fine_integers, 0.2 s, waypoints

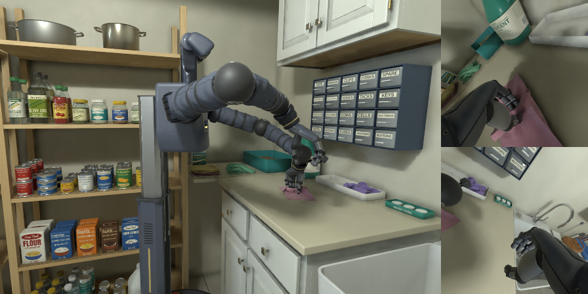R 501 -196 1122, 0 0 -100, 100 1 0, 39, tips 15 20 124, 21 74 125, 4 74 125, -13 74 122, -28 76 109. L 549 129 921, 0 0 -100, 7 -100 0, 13, tips 15 -30 125, 21 -60 126, 4 -56 126, -13 -49 122, -27 -55 109. Base. Camera 288 -1078 1286, -9 99 -13, 100 10 1
50058,-19554,112217,-22103,-22273,-8,3860,1517,2024,12419,2121,7369,12514,381,7398,12493,-1264,7418,12197,-2757,7603,10936,54918,12909,92068,-31379,-1107,-59,1269,1478,-3017,12507,2089,-5968,12581,372,-5604,12559,-1297,-4917,12192,-2736,-5480,10917,0,0,0

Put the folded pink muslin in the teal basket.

50127,-19537,112191,-22099,-22269,5,3860,1528,2004,12421,2118,7374,12512,384,7404,12489,-1261,7423,12194,-2754,7590,10930,54913,12912,91709,-31408,-1105,3,254,1478,-3317,12507,2089,-5268,12581,372,-5004,12559,-1282,-4823,12192,-2736,-4980,10917,-4,0,-1
